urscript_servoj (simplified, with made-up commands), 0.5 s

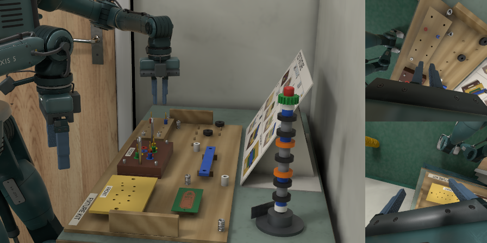R joints 33 71 -41 136 74 -97 27, 301 -278 177, -1 0 -100, -49 87 1, 110. L joints 49 60 -61 114 70 -90 -27, 399 277 130, 0 0 -100, 97 25 0, 16. Torso joints 450. Base. Camera 669 -1205 557, -13 94 -31, 99 14 1
right: servoj([0.5683, 1.2399, -0.7228, 2.3779, 1.2955, -1.6851, 0.4750])
right: rq_move(0)
left: servoj([0.8553, 1.0488, -1.0599, 1.9810, 1.2132, -1.5793, -0.4763])
left: rq_move(219)
set_torso([0.450])
set_base([0.000, 0.000, 0.0000])

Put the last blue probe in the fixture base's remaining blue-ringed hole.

right: servoj([0.5688, 1.2392, -0.7232, 2.3778, 1.2950, -1.6862, 0.4753])
left: servoj([0.7638, 1.1608, -1.0556, 1.8425, 1.2185, -1.4173, -0.6885])
